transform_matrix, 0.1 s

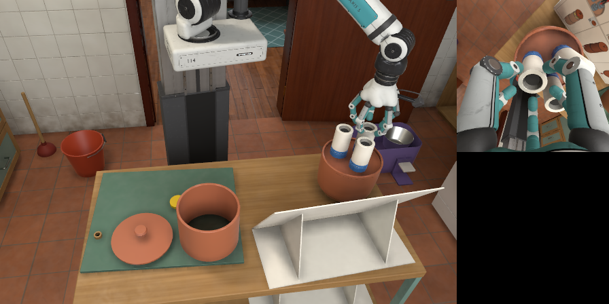R 541 406 244, -1 0 -100, -24 -97 0, 58, tips 0 -37 147, 36 -12 147, 22 30 146, -22 30 147, -36 -12 146. Base. Camera 1265 -246 922, -71 21 -67, 28 96 1
matrix: 0.971 -0.241 -0.005 0.541 -0.241 -0.971 -0.003 0.406 -0.005 0.004 -1.000 0.244; gripper: 0.058; thumb: 0.000 -0.037 0.147; index: 0.036 -0.012 0.147; middle: 0.022 0.030 0.146; ring: -0.022 0.030 0.147; little: -0.036 -0.012 0.146
base: 0.000 0.000 0.000

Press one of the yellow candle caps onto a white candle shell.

matrix: 0.970 -0.241 -0.007 0.538 -0.241 -0.970 -0.004 0.377 -0.006 0.006 -1.000 0.276; ring: -0.022 0.031 0.146; little: -0.036 -0.011 0.146
